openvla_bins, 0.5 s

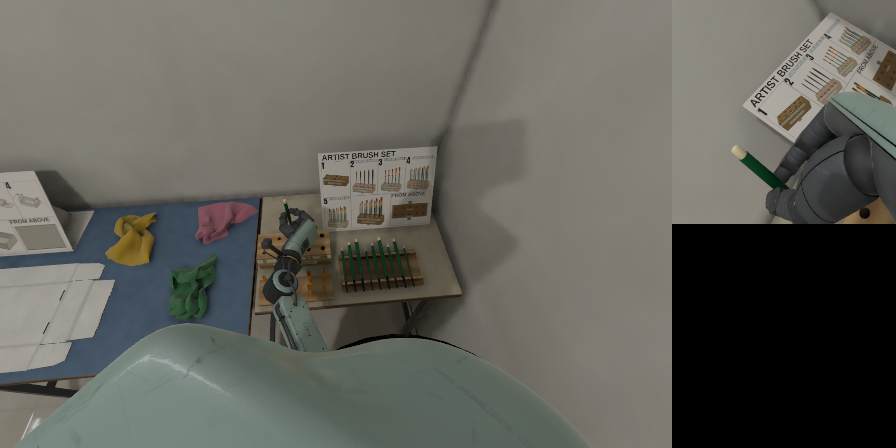R -146 -31 880, -50 -52 69, 86 -40 31, 0, tips 19 43 148, 22 68 150, 8 54 76, -13 52 67. Base. Head 40 54. Camera 1677, 0 -58 -81

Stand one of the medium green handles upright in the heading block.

128 137 140 128 124 131 0 128 128 128 128 128 128 128 128 128 128 128 128 128 128 128 128 128
